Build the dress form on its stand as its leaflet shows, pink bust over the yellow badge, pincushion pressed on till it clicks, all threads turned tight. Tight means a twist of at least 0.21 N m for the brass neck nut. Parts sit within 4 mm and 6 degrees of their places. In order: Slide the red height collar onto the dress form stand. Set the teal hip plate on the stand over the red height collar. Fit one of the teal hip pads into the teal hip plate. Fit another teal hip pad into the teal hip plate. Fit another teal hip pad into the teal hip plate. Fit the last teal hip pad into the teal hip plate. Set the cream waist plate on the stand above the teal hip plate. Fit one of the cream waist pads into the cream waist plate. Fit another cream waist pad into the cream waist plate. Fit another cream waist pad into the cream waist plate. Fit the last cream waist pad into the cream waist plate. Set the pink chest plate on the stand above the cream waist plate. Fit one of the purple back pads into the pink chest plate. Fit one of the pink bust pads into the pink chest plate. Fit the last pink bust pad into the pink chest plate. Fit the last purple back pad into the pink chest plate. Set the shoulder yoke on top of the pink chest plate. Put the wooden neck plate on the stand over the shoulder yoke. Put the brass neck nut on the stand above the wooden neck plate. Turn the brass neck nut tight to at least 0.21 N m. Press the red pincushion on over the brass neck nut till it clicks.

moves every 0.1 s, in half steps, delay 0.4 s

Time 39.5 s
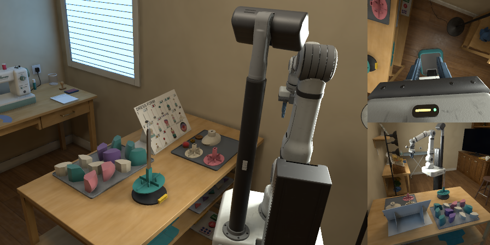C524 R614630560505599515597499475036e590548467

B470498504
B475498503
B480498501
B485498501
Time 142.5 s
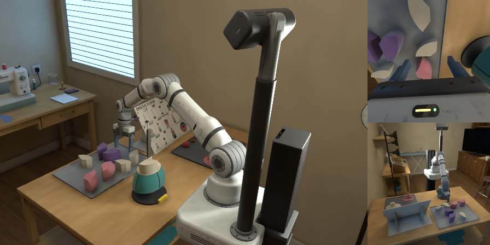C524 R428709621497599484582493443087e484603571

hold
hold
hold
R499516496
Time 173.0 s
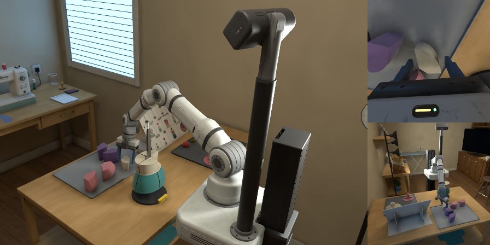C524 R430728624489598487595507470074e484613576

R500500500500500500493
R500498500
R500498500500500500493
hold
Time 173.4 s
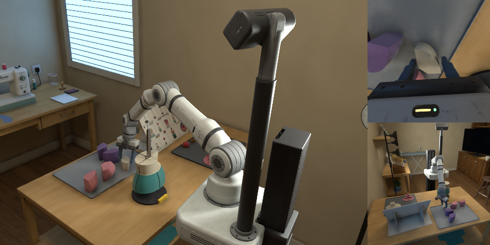C524 R430728624489598487595507470060e484613576

R500500500500500500493
hold
hold
hold
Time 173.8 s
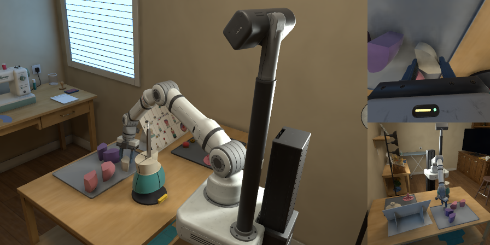C524 R430728624489598487595507470048e484612576

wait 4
R500488498
R500466498
R507434496
R521404489500504500500
R539384476500506500500
R552378463500508500500
R561380453500510500500
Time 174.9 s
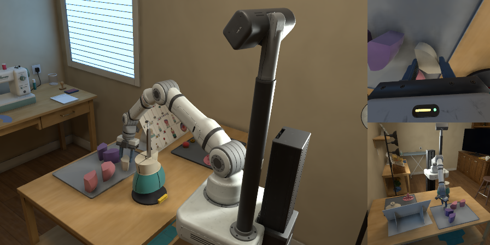C524 R430725624489598487595507470048e484611576

R566384446498512500500
R572390439498512500500
R578400432498512500500
R584412423498512500500
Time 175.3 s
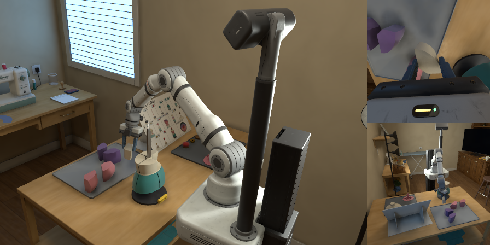C524 R437704619488598488594508467048e492592569

R590424417498512500500
R595440412498514500500
R599460411499516498500
R592482415499516498500
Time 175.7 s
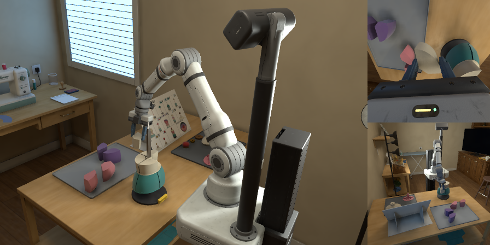C524 R453680606486598489590508458048e509566551

R577502428499516498500
R547526439499512498500
R516552448
R494564457500502498500
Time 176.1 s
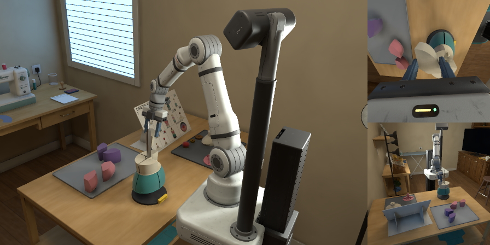C524 R469670590485598490586508450048e521556537

R487556468500502500500
R490534481
R498514491
hold
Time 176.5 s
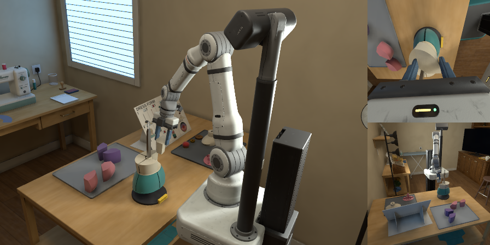C524 R480674577485598491582507444048e528552529

R500500500
hold
hold
hold
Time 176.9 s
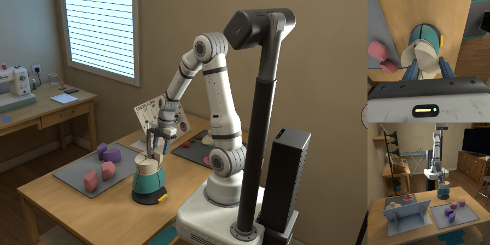C524 R478683573485598491582507443048e524553532

R494504499
R488510499500498500500
R488516499
R492520500
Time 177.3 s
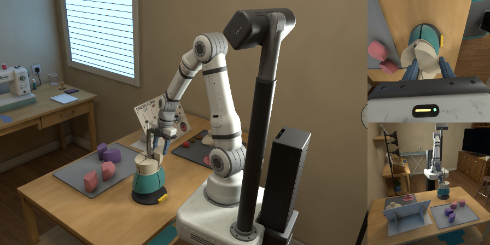C524 R478683573485598491582507443048e524553532

R498520500
R500518500
R500512500
hold
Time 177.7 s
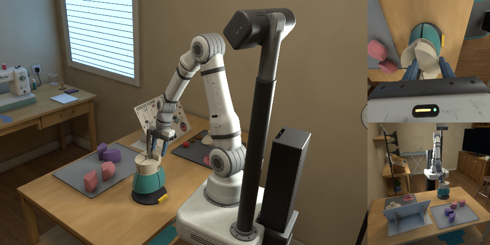C524 R476686573485598491582507444048e521555534

hold
R500502500500500500511
hold
hold
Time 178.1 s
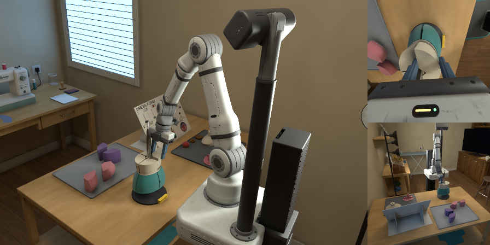C524 R476688573485598491582507443048e520556535

hold
hold
hold
hold
hold
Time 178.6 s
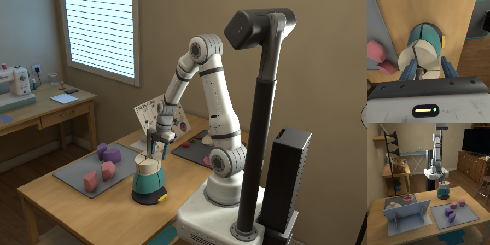C524 R476688573484598491582508443059e520555535

R501480502
R504460507
R514452520503500503500
R522466536509502506500
R533498561518508510500
R544528584526512512500
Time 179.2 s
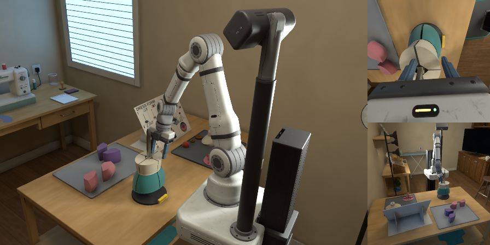C524 R476684573485598491582508443059e522554533

R565546600531514507500
R578548605536514503500
R576540588534512496500
R565530571527510492500
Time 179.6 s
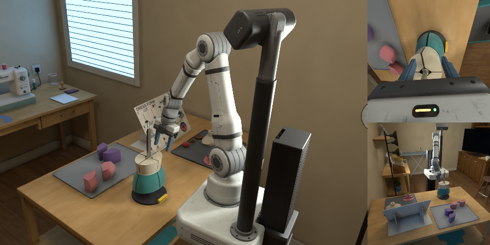C524 R481681582479598500580517442059e526553532

R555524561523508491500
R560528566523508489500
R581534581529508480500
R601540594532508471500
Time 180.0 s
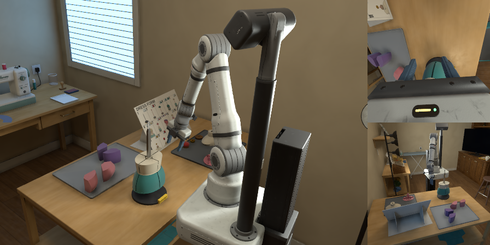C524 R495690601479595523574531441059e528556541

R613544597532508462500
R617546594527508455500
R616546591523506448500
R613548585517506445500
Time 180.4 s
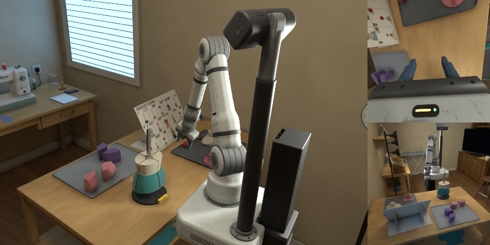C524 R509696616489591540574534443059e529559549

R604552572511506447500
R587552558506504456500
R560544541503502472500
R533530526501502486500
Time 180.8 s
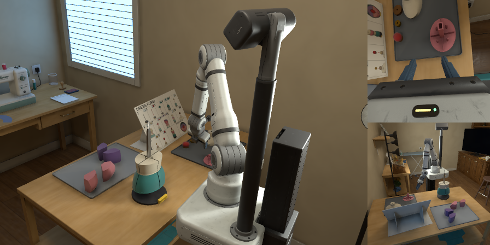C524 R532705635519581555581520444059e529569566

R514514511
R503504503
hold
hold
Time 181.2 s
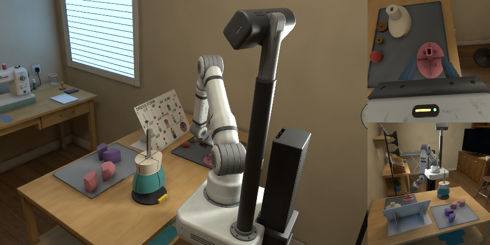C524 R548715646540572557582501442059e530585582

R506512510500500500480
R514524520
R520536527
R522538530
R518534527
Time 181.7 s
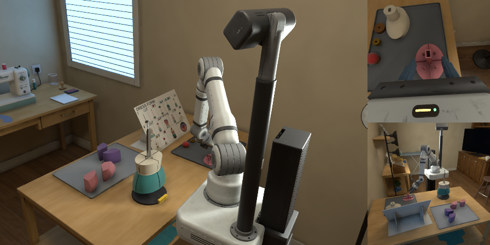C524 R548715647541571557582500442059e530586583

R515526522
R509516513
hold
hold
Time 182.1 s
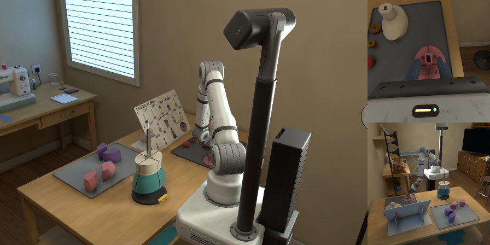C524 R552721651541571557581500442039e532592587

hold
R500498500500500500494
hold
hold
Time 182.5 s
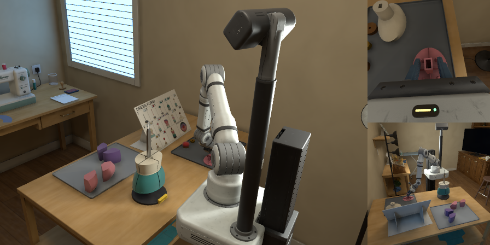C524 R554725654541571557582500442039e534596590

R500500500500500500494
hold
R500500500500500500494
hold
R500500498500500500494
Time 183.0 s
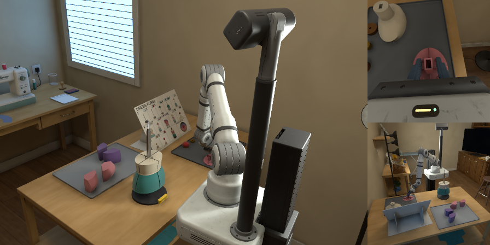C524 R554725654541571557582500442033e534596590

hold
R500500500500500500494
hold
hold
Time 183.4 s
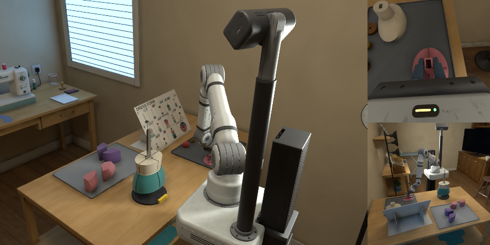C524 R554725655541571557582500442021e534596590

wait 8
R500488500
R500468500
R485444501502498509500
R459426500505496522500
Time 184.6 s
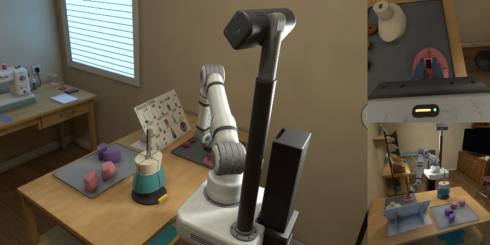C524 R554725654541571557582500442016e534596590

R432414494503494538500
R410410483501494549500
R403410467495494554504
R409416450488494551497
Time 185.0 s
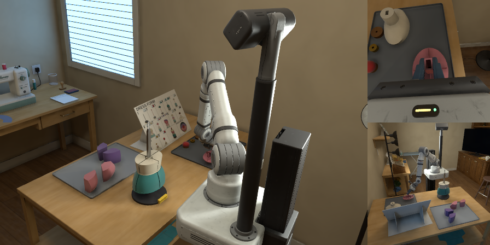C524 R552718655537572558582504443017e534591587

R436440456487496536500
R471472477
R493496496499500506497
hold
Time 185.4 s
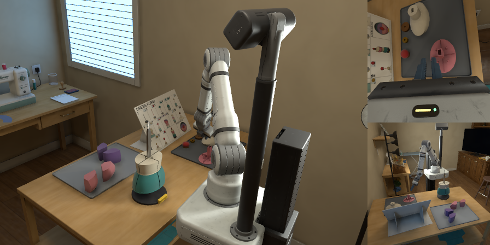C524 R534700650510580559578530446012e535574572

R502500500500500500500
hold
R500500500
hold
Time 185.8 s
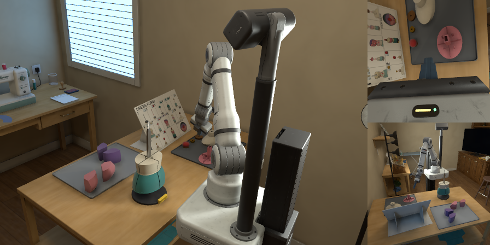C524 R528694645500583555575537445000e536567564

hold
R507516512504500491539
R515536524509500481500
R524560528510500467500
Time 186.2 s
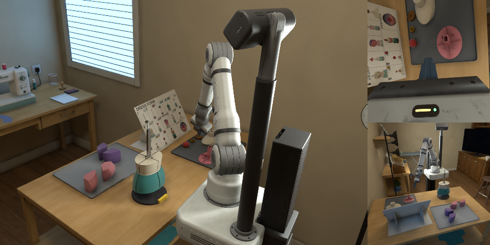C524 R529694645500583555575536445000e536567564

R535568527508500459500
R542570512505500454500
R545562502500502455500
R538546495499502463500
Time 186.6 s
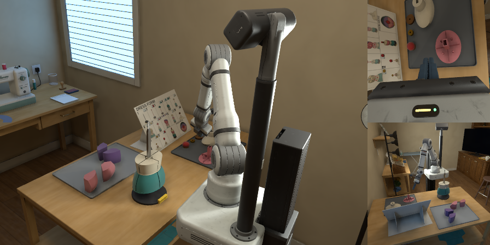C524 R531699648507581558578532446006e535570567

R527530492498502473500
R514514495499502485500
R505506497
R500500500500500498500
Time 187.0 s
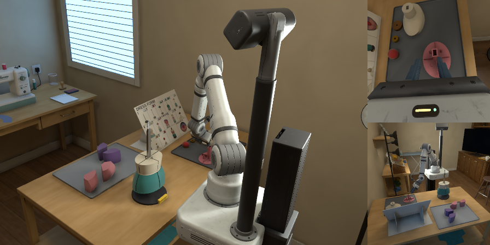C524 R539712651531574560584508447039e529582579

hold
hold
R508512510
R514524520
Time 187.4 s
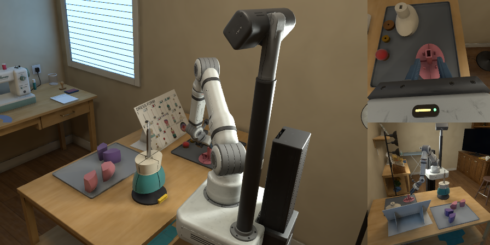C524 R541715650538571559584500446039e526587583

R520536529
R521536532
R520534527
R515528522
R507516512
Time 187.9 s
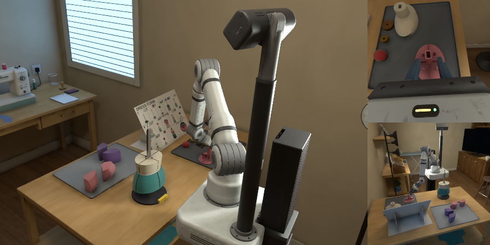C524 R543717652538571559584500446039e527589585

R503506505
hold
hold
hold
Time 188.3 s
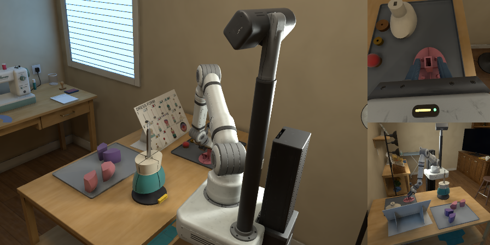C524 R546724658538571559584500446039e530596590

R500498498500500500492
hold
R500500500
R500500500500500500492
hold
R500500500500500500492
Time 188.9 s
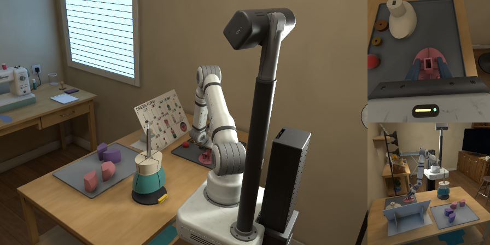C524 R547725658538571559584500446039e530597590

hold
R500500500500500500493
hold
hold
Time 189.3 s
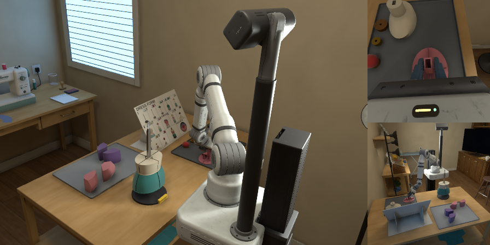C524 R547725658538571559584500446023e530597590

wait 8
R500488500
R500468500
R485444501500498508500
R461426499503496523500
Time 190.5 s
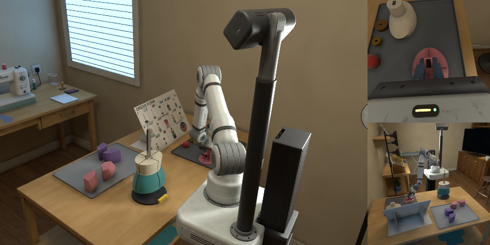C524 R547725658538571559584500446016e530597590

R434412492503494538500
R412406479500494551500
R410410462494494552500
R421420450489496547500
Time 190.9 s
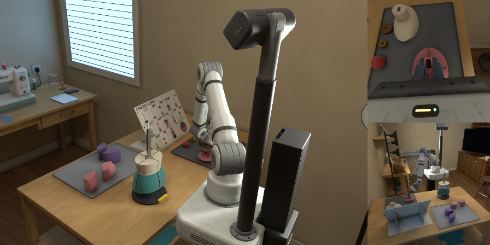C524 R545718658535572560585503447016e530592587

R433428443484496539500
R442430426479498536500
R449426405474500533500
R452430392469500526500
